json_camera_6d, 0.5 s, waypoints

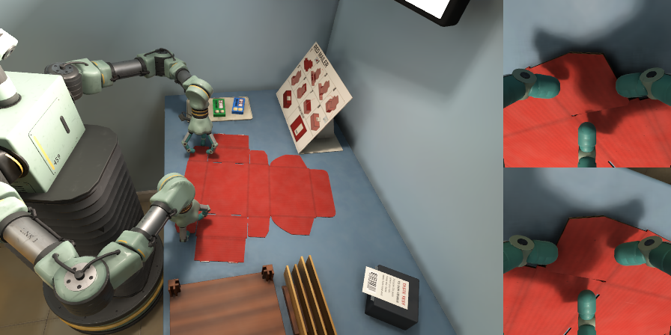R -200 176 980, -4 50 87, 6 -87 50, 53, tips 0 -36 135, 29 17 135, -29 16 134. L -196 -68 1201, -6 82 57, 3 -57 82, 53, tips 0 36 135, 29 -17 135, -29 -17 135. Base. Camera 870, 5 -67 -74
{"right": {"position": [-0.200, 0.176, 0.980], "rotation": [-0.998, -0.069, -0.006, 0.057, -0.866, 0.497], "gripper": 0.053, "thumb": [0.000, -0.036, 0.135], "index": [0.029, 0.017, 0.135], "middle": [-0.029, 0.016, 0.134]}, "left": {"position": [-0.196, -0.068, 1.201], "rotation": [-0.998, -0.067, -0.015, 0.026, -0.573, 0.819], "gripper": 0.053, "thumb": [0.000, 0.036, 0.135], "index": [0.029, -0.017, 0.135], "middle": [-0.029, -0.017, 0.135]}, "base": [0.000, 0.000, 0.000]}

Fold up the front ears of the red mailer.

{"right": {"position": [-0.239, 0.163, 0.989], "rotation": [-0.997, -0.071, -0.010, 0.057, -0.869, 0.492], "gripper": 0.038, "thumb": [0.000, -0.025, 0.131], "index": [0.030, 0.017, 0.135], "middle": [-0.029, 0.017, 0.135]}, "left": {"position": [-0.222, -0.075, 1.206], "rotation": [-0.997, -0.080, -0.004, 0.042, -0.571, 0.820], "gripper": 0.038, "thumb": [0.000, 0.026, 0.132], "index": [0.029, -0.017, 0.135], "middle": [-0.029, -0.016, 0.135]}, "base": [0.000, 0.000, 0.000]}
